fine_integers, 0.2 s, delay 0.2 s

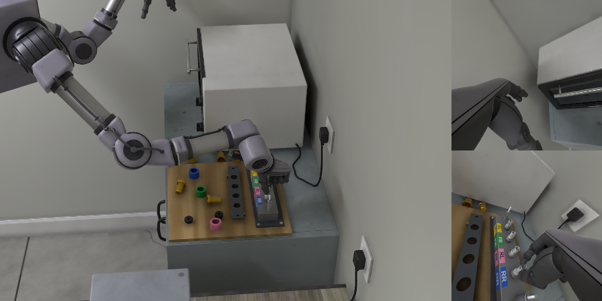R 530 -569 83, -1 1 -100, 94 34 -1, 1, tips 14 35 125, 21 58 126, 5 43 69, -12 41 61, -27 39 55. L 617 192 328, 0 0 -100, -100 0 0, 96, tips 15 12 123, 26 -105 124, 5 -106 125, -16 -106 122, -40 -102 103. Base. Camera -442 -1766 1354, 45 66 -59, 82 -57 0
52965,-56886,8297,-17991,-25609,-20,55,1450,3523,12482,2139,5820,12647,500,4336,6856,-1150,4111,6118,-2733,3859,5519,61654,19194,32761,-22214,22211,-2,9600,1502,1196,12309,2592,-10542,12444,500,-10618,12530,-1612,-10633,12168,-3972,-10202,10319,0,0,0

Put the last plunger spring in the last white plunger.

52926,-56919,7513,-17990,-25607,-15,0,1560,4004,12318,2141,5220,12471,500,4335,6911,-1136,4068,6131,-2710,3866,5511,61648,19186,32754,-22215,22214,-2,9600,1500,1196,12309,2592,-10542,12444,500,-10618,12530,-1612,-10633,12168,-3972,-10201,10319,-9,2,1
